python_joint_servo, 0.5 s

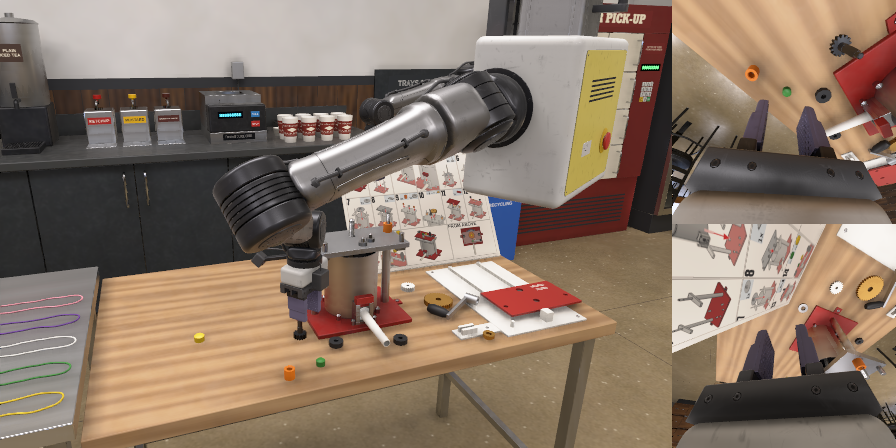R joints 92 37 -104 106 88 -77 -24, 500 -151 291, 1 0 -100, -100 -5 -1, 30. L joints 50 72 -90 127 55 -68 -109, 315 332 128, 0 0 -100, 16 -99 0, 38. Torso joints 436. Base. Camera -325 1006 631, 61 -73 -33, -77 -64 1
right.servo_j([1.610, 0.647, -1.822, 1.857, 1.528, -1.341, -0.414])
right.gripper.move(0.030)
left.servo_j([0.864, 1.251, -1.565, 2.208, 0.966, -1.194, -1.904])
left.gripper.move(0.038)
torso.move(0.436)
base.move(0.000, 0.000, 0.000)

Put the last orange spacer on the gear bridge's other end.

left.servo_j([0.744, 1.268, -1.589, 2.003, 0.925, -0.979, -1.856])
